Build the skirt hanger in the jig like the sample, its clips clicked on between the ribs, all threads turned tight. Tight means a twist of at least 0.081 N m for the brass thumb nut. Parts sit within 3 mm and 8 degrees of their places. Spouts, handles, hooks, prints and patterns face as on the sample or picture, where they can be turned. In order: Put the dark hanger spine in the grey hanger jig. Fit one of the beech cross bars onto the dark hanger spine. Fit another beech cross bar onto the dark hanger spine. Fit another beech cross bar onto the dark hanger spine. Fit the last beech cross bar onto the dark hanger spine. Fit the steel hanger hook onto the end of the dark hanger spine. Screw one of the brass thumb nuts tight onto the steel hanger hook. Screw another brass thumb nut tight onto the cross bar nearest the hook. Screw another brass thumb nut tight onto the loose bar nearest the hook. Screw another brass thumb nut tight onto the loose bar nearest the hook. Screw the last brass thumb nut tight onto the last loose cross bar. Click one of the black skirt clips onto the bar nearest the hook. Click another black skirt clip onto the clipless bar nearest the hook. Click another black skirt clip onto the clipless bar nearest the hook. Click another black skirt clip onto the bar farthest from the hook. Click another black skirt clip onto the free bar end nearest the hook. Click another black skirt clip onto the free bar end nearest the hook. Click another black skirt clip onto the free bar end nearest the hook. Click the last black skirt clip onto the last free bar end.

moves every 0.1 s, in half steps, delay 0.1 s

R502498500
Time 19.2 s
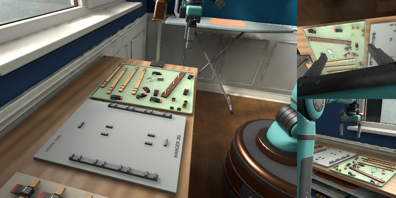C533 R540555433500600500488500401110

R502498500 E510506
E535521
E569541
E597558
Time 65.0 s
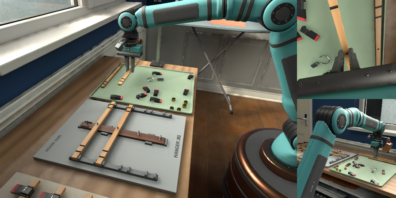C533 R484600462500600500403500525014

R517482378
R518490376
R518496376
R518496376
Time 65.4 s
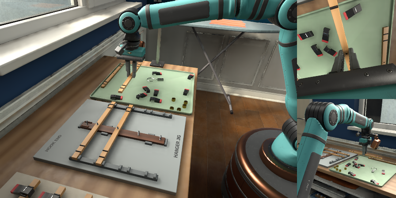C533 R487598443500600500403500525014

R519496378
R519498378
R519498378
R519496378
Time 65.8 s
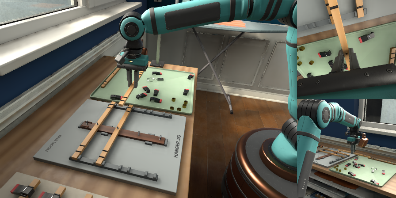C533 R490598421500600500403500525014

R519496378
R519498378
R519498378
R519498378
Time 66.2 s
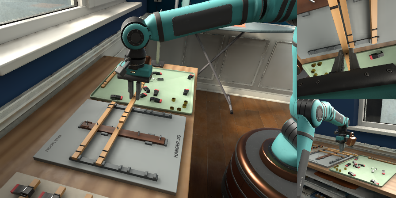C533 R493598399500600501403500525014

R517498380
R518500382
R517506395
R515514412
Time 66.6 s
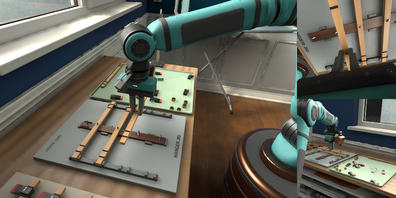C533 R495599377500600501403500525014

R511520437
R507522463
R504516484
hold
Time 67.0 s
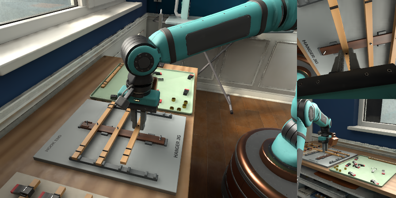C533 R497603366500600500403500525014

R502500501
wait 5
R501496504
hold
hold
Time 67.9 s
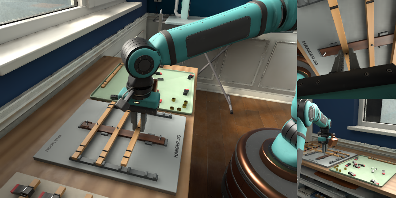C533 R497604366500600500403500525014

R503496503
hold
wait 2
R502500501
R502504501
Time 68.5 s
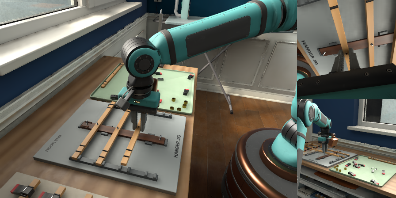C533 R497604366500600500403500525014

R503508503
R503510503
R502510501
R502510501
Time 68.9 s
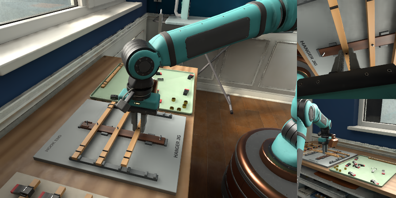C533 R497605367500600500403500525014

R502510501
R500510502
R500508502
R500508502
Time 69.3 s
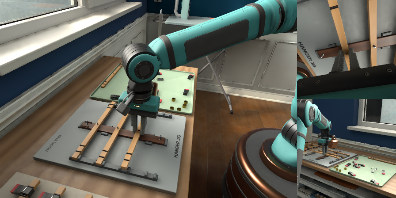C533 R497607366500600500403500525014

R502508501
R502508501
R502506501
hold
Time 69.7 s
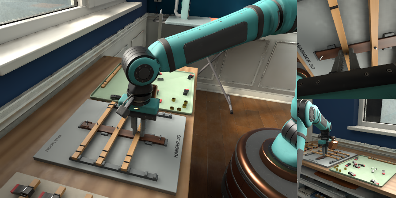C533 R497610367500600500403500525014

hold
R502498501500500500510
R502498501500500500509
hold
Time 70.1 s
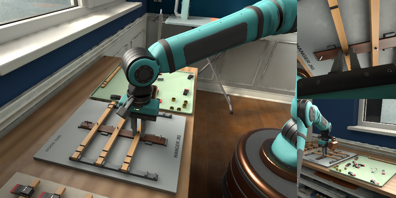C533 R497610367500600500403500525024

hold
R502494501
R502482501
R501468506
R495448522
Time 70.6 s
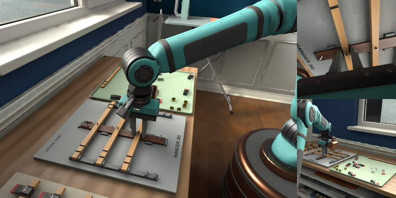C533 R497610367500600500403500525023

R487438547
R475448583
R468468609500500502497
R463488625500500500497
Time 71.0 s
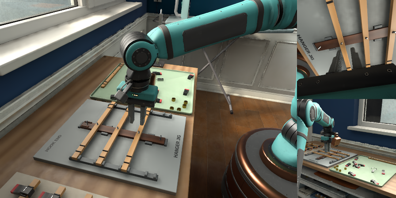C533 R494600376500600500403500525023

R462494629
R460496630
R460498630
R460498630
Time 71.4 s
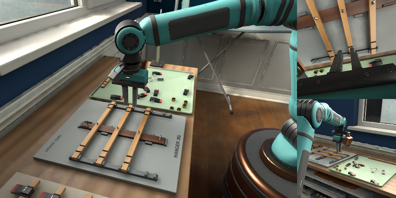C533 R488599396500600500403501524020

R463498631
R463496631
R462498629
R460496630
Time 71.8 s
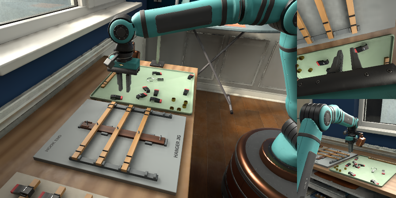C533 R480599419501600500403501524020

R462498629
R462498629
R462498629500498502500
R460498630
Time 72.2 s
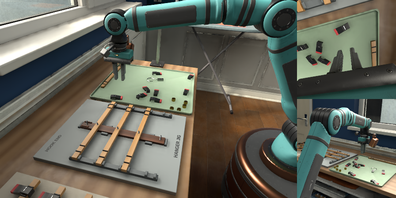C533 R473599443501600500403501524020

R462498629
R463502626
R465510620
R469520602
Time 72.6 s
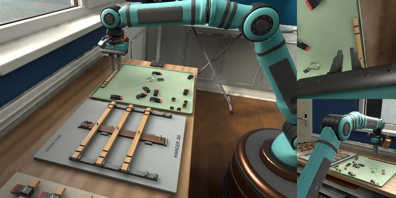C533 R466599466500600499403500524020

R476528578
R487530548
R495524522
R499514506
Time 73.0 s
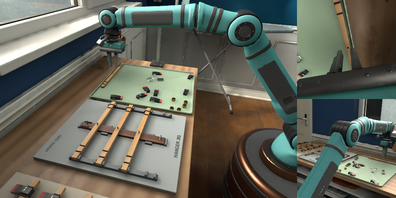C533 R461605482500600499403500524020

hold
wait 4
R501496498
R501496496
hold
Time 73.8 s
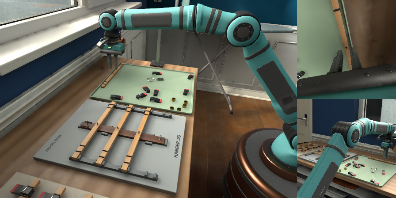C533 R461606483500600500403500524020

hold
hold
R501508498
R502520500
